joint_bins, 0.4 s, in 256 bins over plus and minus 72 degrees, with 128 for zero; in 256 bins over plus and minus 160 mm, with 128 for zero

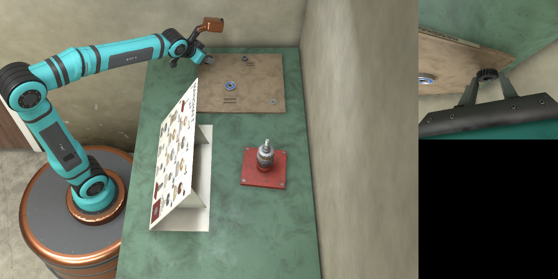R joints -40 -9 120 0 28 1, 543 401 52, 50 42 -76, -64 77 0, 44. Base. Camera 653 -892 1399, -5 55 -83, 100 4 -4

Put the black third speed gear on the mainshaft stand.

128 128 127 128 129 128 80 128 128 128
